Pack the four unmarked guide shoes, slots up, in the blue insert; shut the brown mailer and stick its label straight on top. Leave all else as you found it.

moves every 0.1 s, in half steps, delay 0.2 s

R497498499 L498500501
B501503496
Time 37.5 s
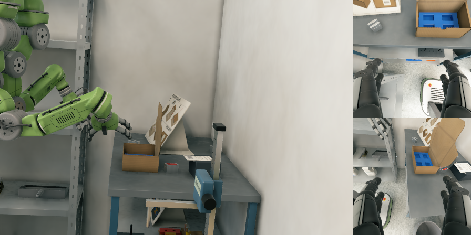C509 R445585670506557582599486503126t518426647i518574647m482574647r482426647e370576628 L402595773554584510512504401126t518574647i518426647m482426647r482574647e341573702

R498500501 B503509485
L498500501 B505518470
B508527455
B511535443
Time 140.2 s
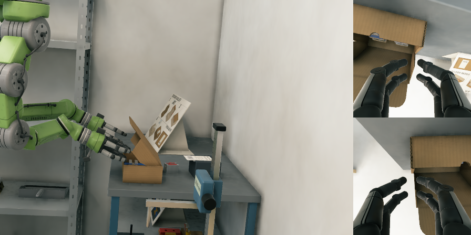C509 R459604677589542515483501599020t518482647i518517647m482518647r482482647e375574594 L447598731587548513474523594019t518518647i518483646m482482647r482518647e321570696

R520470444491484544500 L497438473435444526500
R536466453490484547500 L505438471435436528500
R554464465490482550500 L511438469433432529500
R566464473490482550500 L517434467433432529500
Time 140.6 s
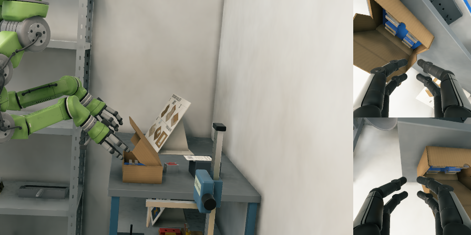C509 R460599664570568520472500596020t518482647i518517647m482518647r482482647e366569597 L444586725571569516438551560019t518518647i518482646m482482647r482518647e330564702

R566466476491484544500 L524432467439436528500
R553472479491488537500 L529438471451448527500e616458513
R535480484493492526500e556482528 L532450479472470519500e599478512
R521486489497494517500e552488521 L529466490488490510500e570488509
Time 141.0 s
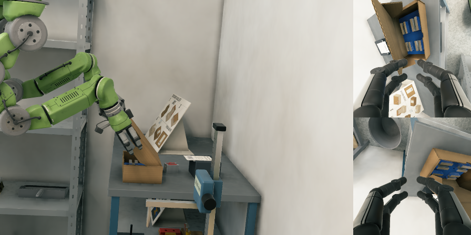C509 R472592658542588522462495592020t518482647i518517647m482518647r482482647e384566614 L447573719549587509413549500019t518518647i518482646m482482647r482518647e351553705

Re529496512 L513484494
hold
hold
hold
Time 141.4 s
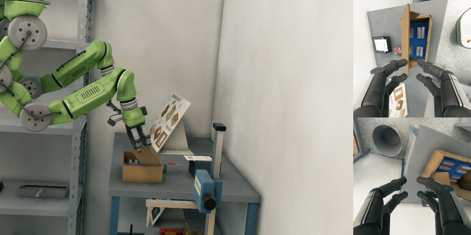C509 R476590656532592521459493591020t518482647i518517647m482518647r482482647e391564617 L452568717542591505410542488019t518518647i518482646m482482647r482518647e360552706

hold
hold
R503500501 L502502499
R501500502
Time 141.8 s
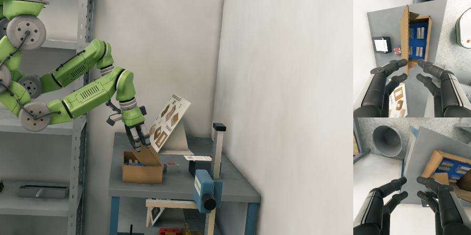C509 R476590656532592521459493591020t518482647i518517647m482518647r482482647e391564617 L451567717542591505410542488019t518518647i518482646m482482647r482518647e361552706

hold
hold
hold
R518498512499504503500t500499500i500502500m500501500r500498500 L511514498
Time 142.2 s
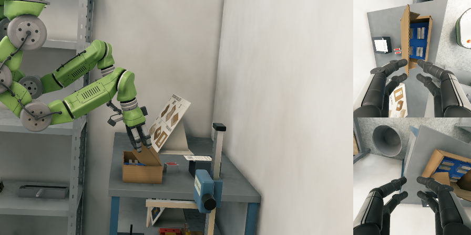C509 R477590657532592521459493591020t518482647i518517647m482518647r482482647e391564617 L452568717542591505410542488019t518518647i518482646m482482647r482518647e361552706

R541498530502510506500t500494500i500507500m500506500r500493500 L523528499502500499500
R571498549505514511500t500488500i500513500m500512500r500487500 L532538501
R589500563507518514500t500484500i500517500m500516500r500484500 L530540502
R598500577507522514500t500486500i500515500m500515500r500485500 L516540502
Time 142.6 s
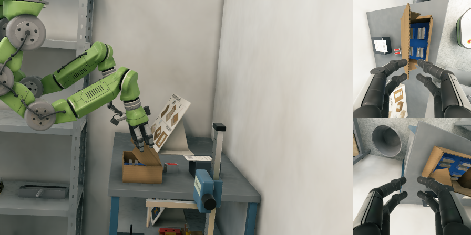C509 R482590661530593520464491593027t518478647i518521647m482521647r482479647e401562622 L455572717542591506410543488019t518518647i518482646m482482647r482518647e363554706

R595502586507522514500 L496542501
R567512599507516510500r500495500 L472542497499500496500
R539524611505512504500 L456542495
R509536620503506501500 L451544494500500493500
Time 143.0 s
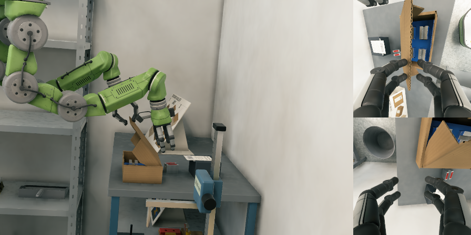C509 R503592678521595521479484596058t518463647i518537647m482537647r482463647e423552634 L458580717542590506410543488020t518518647i518482646m482482647r482518647e360558706

R493544621 L453550495502500492500
R486558610 L459554496501500490500
R485570591 L466554496501500490500
R490576557 L473548496502500492500m500502499
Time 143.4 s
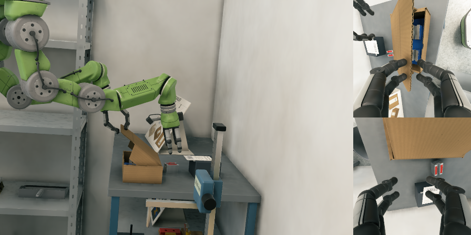C509 R505600702520596521483482597060t518462647i518538647m482538647r482462647e429549647 L449590716547588506413548489021t518518647i518481647m482481647r482518647e346563704

R490574525 L481536496502500492500
R482554505 L488518496i500502500
R473528496
R481508496 Lm500502500
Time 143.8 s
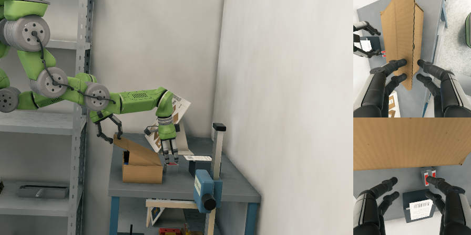C509 R503615713520596521483482597060t518462647i518538647m482538647r482462647e429551651 L444599716553585507416553489021t518518647i518481647m482481647r482518647e337566704

R491502497 Li500502499
L499500498m500502500
Li500502499
hold
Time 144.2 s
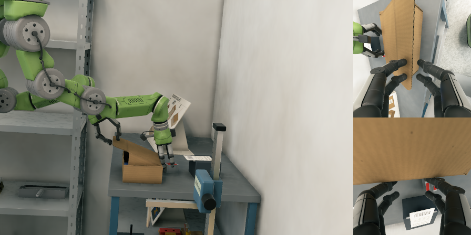C509 R500617713521595522482482597060t518462647i518538647m482538647r482462647e427553650 L444599715553585507416553489020t518518647i518482647m482482647r482518647e337566704

hold
R496498498t501500500
R495498496
hold
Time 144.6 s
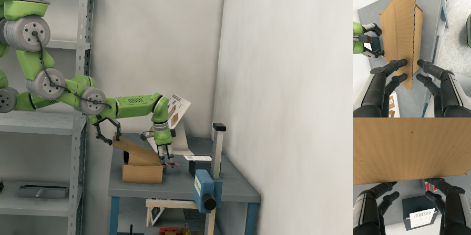C509 R500617713521595522482482597060t518462647i518538647m482538647r482462647e427553650 L444600715553585507416553489020t518518647i518482646m482482647r482518647e337566704

hold
Lm500501499
hold
L492518498501500497500
L481548496501500494500i500501500
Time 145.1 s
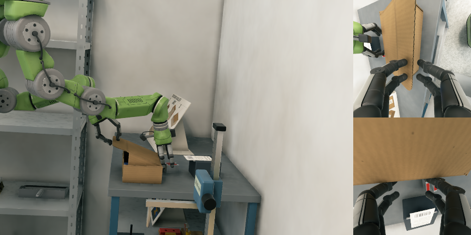C509 R500617713521595522482482597060t519462647i518538647m482538647r482462647e427553650 L444600715553585507416553489019t518518647i518482646m482482646r482518647e336566704

L475568495502500492500
Rt499500500 L479568497502500492500m500501500
L489560498501500487500
L499552498502500482500m500500501
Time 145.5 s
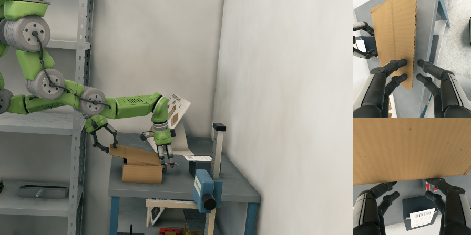C509 R500617712521595522482482597060t519462647i518538647m482538647r482462647e427553650 L441611715557582508419557489020t518518647i518482647m482483646r482518647e329569703

Rt500499500 L507544500504500473500
L516538502504500466500
L520534501505500463500i500499501
L521526503506500465500m500498501
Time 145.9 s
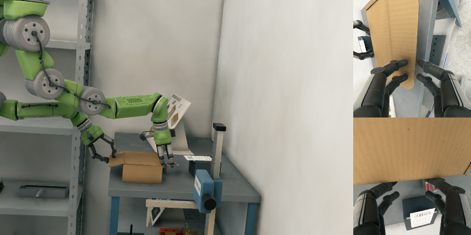C509 R500617712521595522483482597060t518462647i518538647m482538647r482462647e427553650 L442619715568573509428568490018t518518647i518484646m482484646r482518647e323570702

L517516501505502471500i500497502m500496502
Rt501500500 L513506501504502481500i500496502m500495502
L510496501503500486500i500495502m500495502
L509484499501498490500m500494502
